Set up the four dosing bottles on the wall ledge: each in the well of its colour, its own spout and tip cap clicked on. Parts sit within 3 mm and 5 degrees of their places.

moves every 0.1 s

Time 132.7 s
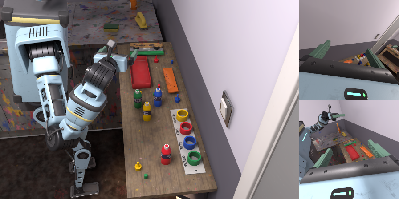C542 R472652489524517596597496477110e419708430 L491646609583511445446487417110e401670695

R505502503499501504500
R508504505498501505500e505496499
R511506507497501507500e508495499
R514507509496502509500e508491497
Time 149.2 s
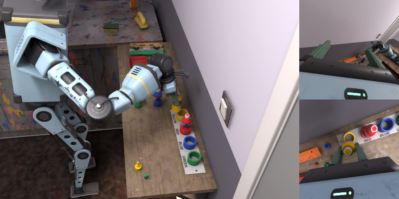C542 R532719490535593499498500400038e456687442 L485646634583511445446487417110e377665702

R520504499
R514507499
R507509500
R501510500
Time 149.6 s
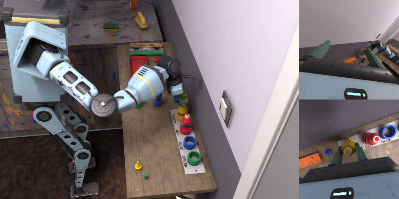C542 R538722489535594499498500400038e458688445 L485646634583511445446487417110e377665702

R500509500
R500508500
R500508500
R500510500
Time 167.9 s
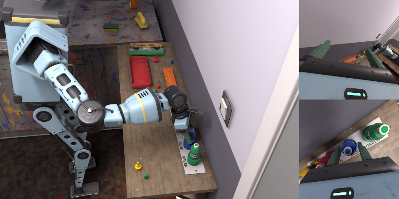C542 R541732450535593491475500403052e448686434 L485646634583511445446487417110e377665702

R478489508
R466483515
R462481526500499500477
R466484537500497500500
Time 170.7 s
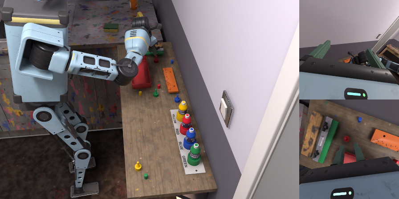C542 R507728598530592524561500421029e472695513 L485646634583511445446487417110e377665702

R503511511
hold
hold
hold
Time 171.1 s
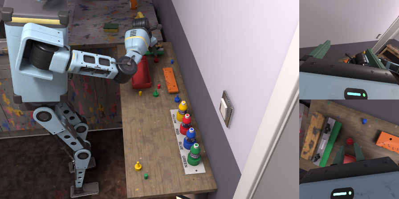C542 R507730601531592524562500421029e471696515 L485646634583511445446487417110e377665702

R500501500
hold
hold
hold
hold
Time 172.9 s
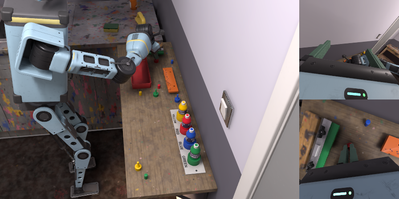C542 R511740603531592524562500421006e470698518 L485646634583511445446487417110e377665702

hold
hold
R499496499
R497489497
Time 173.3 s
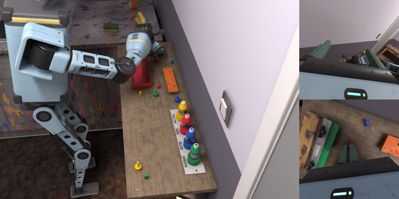C542 R511739603531592524562500421006e470698518 L485646634583511445446487417110e377665702

R496479490
R495469479
R498466469500502501500
R502468461500504501500
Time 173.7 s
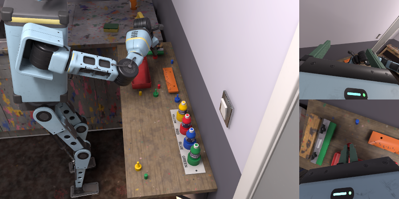C542 R509725593532592524560500420006e473695510 L485646634583511445446487417110e377665702

R506473456500506501500
R508477453500509500500
R510480451500511500500
R511483450499511501500
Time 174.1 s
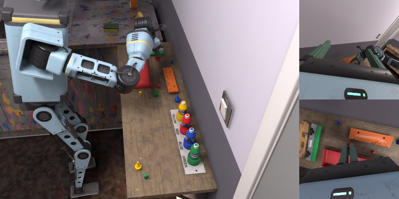C542 R513715572535592520549500413006e475692494 L485646634583511445446487417110e377665702

R511486449499511501500
R511489449500511500500e495500465
R511492448500511500500
R511494448499511500500
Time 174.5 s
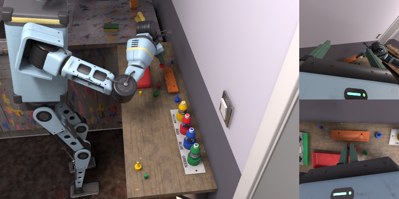C542 R517711550537592514534500406006e473691478 L485646634583511445446487417110e377665702

R511496447499512500500
R511499448500511500500
R511499448500511500500
R511500447500511500500
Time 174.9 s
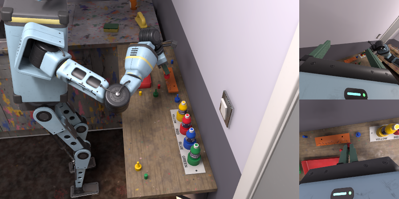C542 R522710527539592507517500401006e468690462 L485646634583511445446487417110e377665702

R510500447500511500500
R510500448500511500500
R510500448499511500500
R511501448499511500500
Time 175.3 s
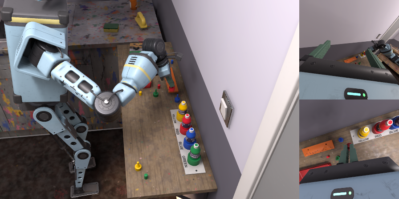C542 R525710506540592501503500400006e461687448 L485646634583511445446487417110e377665702

R511501447500511500500
R510500447500511500500
R510500448500509500500
R510500450500505500500
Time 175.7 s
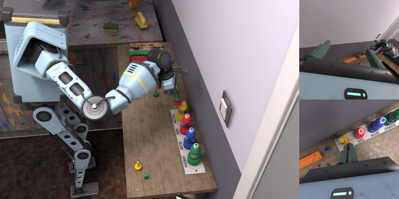C542 R530710480539592495486500401006e453684438 L485646634583511445446487417110e377665702

R508500459500502500500
R506500471
R503500484
R501500494
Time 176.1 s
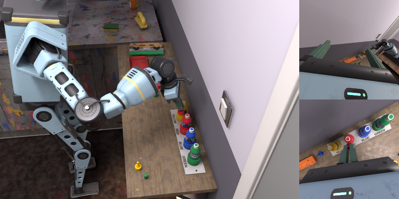C542 R532710469539592494485500401006e448681433 L485646634583511445446487417110e377665702

hold
hold
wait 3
R500499501
hold
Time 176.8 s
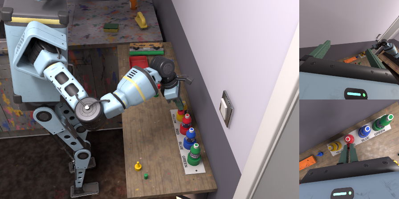C542 R532710470539592494486500401006e449681433 L485646634583511445446487417110e377665702

R500500500
hold
R501500500
R506500500
R512500500
R515501500
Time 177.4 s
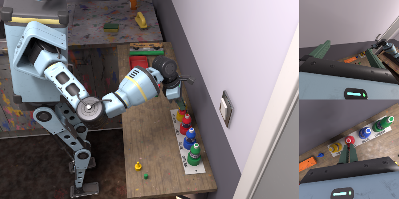C542 R535710470539592494486500401006e450682435 L485646634583511445446487417110e377665702

R514502500
R510504499
R505505499
R501505500
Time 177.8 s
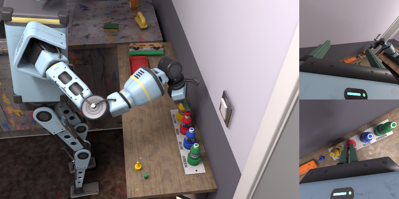C542 R539711469539592494485500401006e453683437 L485646634583511445446487417110e377665702

R500505500
R500506500
R500507500
hold
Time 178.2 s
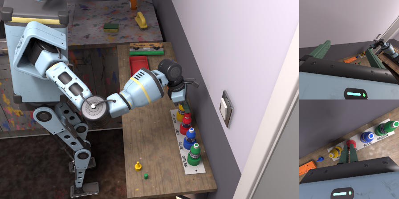C542 R539714469539592494485500401006e452683437 L485646634583511445446487417110e377665702

hold
hold
R500504500
R500508500500500501500
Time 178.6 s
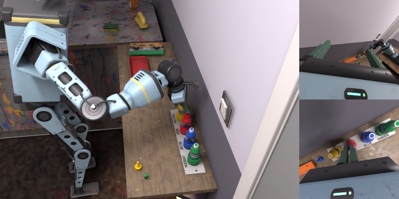C542 R539715469539592494485500401006e452684437 L485646634583511445446487417110e377665702

R499512500500500502500
R499514500500500502500
R499519500500500503500
R499523500500500505500
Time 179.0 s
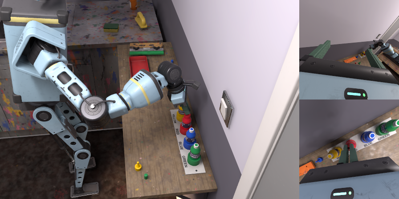C542 R539716469539592494485500401006e452684437 L484646634583511445446486417110e377664702

R499524500
R499522500
R499514500500500503500
R499505500500500502500
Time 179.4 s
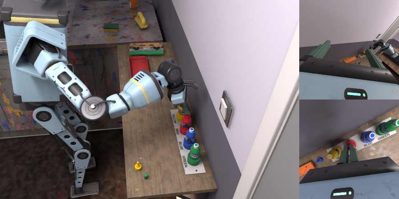C542 R539716469539592494485500401006e452684437 L485647634583511445446486417110e377665702

R500499500500499501500
R500495500
R500494500500500500500
hold
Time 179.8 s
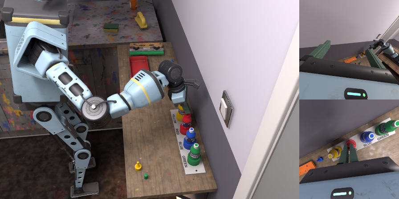C542 R539715469539592495485500401006e453684437 L485646634583511445446487417110e377665702

hold
hold
R500504500
R499506500
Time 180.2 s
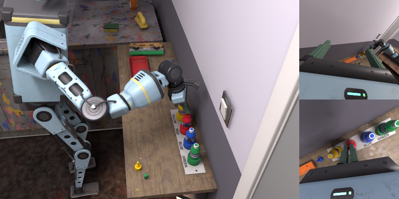C542 R539716469539592495485500401006e452684437 L485646634583511445446487417110e377665702

R499505500
R500502500500500500515
R500502500
hold
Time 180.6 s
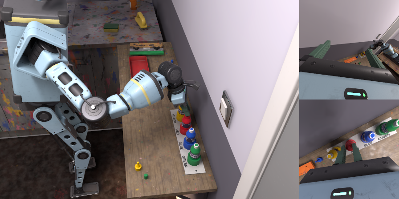C542 R539717469539592495485500401021e452684437 L485646634583511445446487417110e377665702

hold
R499500500
R493499501
R484498504
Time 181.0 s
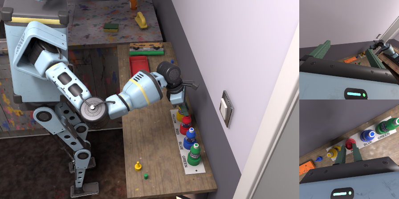C542 R537716470539592495485500401021e451684436 L485646634583511445446487417110e377665702

R472498513500499500500
R464499522500497500509
R464502532500493500500
R468504540500490501500
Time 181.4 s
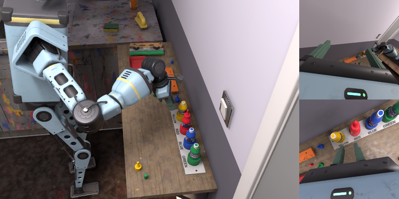C542 R523716481539592497493500400030e446683432 L485646634583511445446487417110e377665702

R473507546500489502500
R477508548500489502500
R479509549500489501500
R480509549500489501500
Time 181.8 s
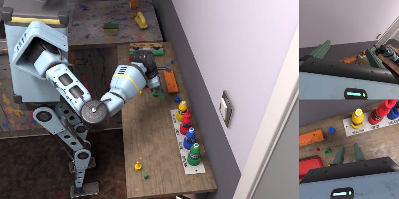C542 R513720502538593503509500400030e450688437 L485646634583511445446487417110e377665702

R481510549500489501500
R483511549501490501500
R484515547500491501500
R487518542500492500500
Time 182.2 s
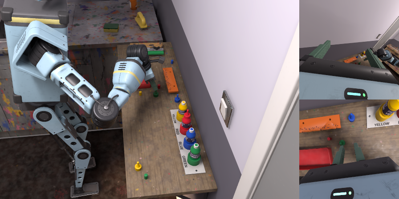C542 R506725523536593508524500403030e457696449 L485646634583511445446487417110e377665702

R494518528
R500515513
R502509504
hold
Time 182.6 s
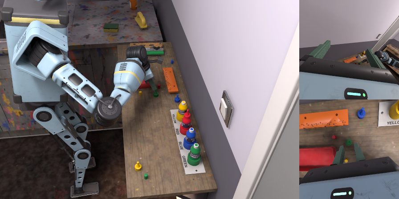C542 R506731528536593509525500403030e459700454 L485646634583511445446487417110e377665702

hold
hold
R501504501
R503509502
R505515503
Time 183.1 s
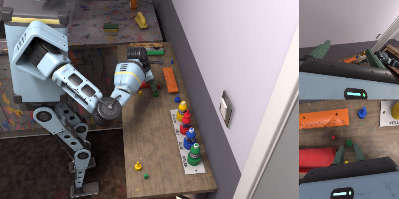C542 R506733529536593509526500403030e458701455 L485646634583511445446487417110e377665702

R507519504
R506517503
R504511501
R502505500
